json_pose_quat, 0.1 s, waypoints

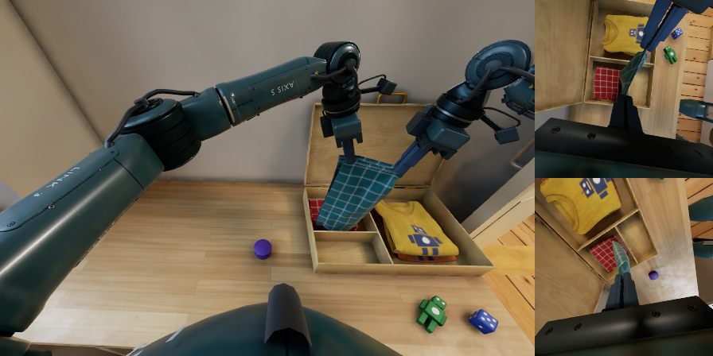R 476 -266 1047, 5 22 -97, -97 26 1, 3. L 503 -159 1049, 1 -37 -93, -100 6 -3, 2. Base. Head 4 42. Camera 113 6 1323, 74 5 -67, 7 -100 0
{"right": {"position": [0.476, -0.266, 1.047], "rotation": [0.087, -0.603, 0.789, 0.072], "gripper": 0.003}, "left": {"position": [0.503, -0.159, 1.049], "rotation": [0.126, 0.672, -0.716, 0.142], "gripper": 0.002}, "base": [0.000, 0.000, 0.000], "head": [0.070, 0.732]}

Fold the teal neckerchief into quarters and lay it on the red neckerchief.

{"right": {"position": [0.465, -0.267, 1.040], "rotation": [0.088, -0.586, 0.802, 0.069], "gripper": 0.006}, "left": {"position": [0.497, -0.159, 1.043], "rotation": [0.125, 0.663, -0.726, 0.136]}, "head": [0.053, 0.732]}
